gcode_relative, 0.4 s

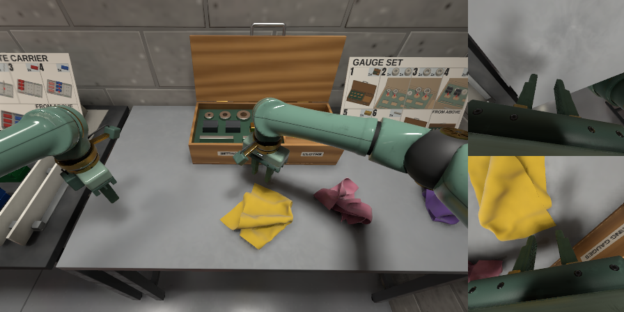R 497 -79 82, -1 0 -100, 61 79 0, 33. L 406 305 130, -1 0 -100, -65 -76 0, 30. Base. Head 0 50. Camera 126 0 603, 64 0 -77, 0 -100 0

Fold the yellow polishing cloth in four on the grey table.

T1 G91 G1 X0.3 Y0.7 Z-25.5 A-0.1 B-0.2 C11.1 S32.9
